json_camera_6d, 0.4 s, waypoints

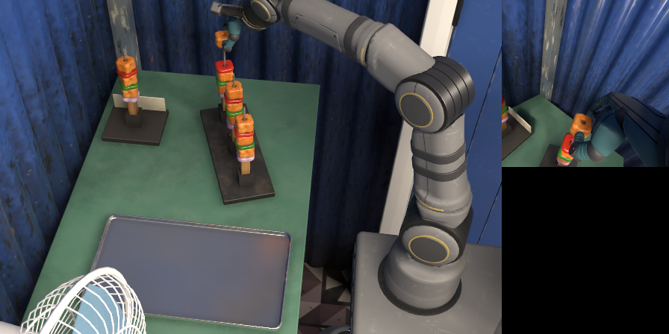R -50 -238 1334, -41 62 67, 0 -73 68, 15, tips 14 20 91, 15 57 92, 6 38 53. Base. Camera 1814, 0 -68 -74
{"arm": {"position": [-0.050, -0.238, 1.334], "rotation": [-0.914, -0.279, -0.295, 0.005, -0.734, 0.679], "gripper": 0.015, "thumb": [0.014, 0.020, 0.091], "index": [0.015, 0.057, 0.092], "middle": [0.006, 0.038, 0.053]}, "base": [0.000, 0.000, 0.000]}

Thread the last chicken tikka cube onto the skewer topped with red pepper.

{"arm": {"position": [-0.050, -0.209, 1.364], "rotation": [-0.913, -0.282, -0.293, 0.010, -0.736, 0.677], "gripper": 0.000, "thumb": [0.014, 0.022, 0.089], "index": [0.016, 0.051, 0.090], "middle": [0.006, 0.038, 0.053]}, "base": [0.000, 0.000, 0.000]}
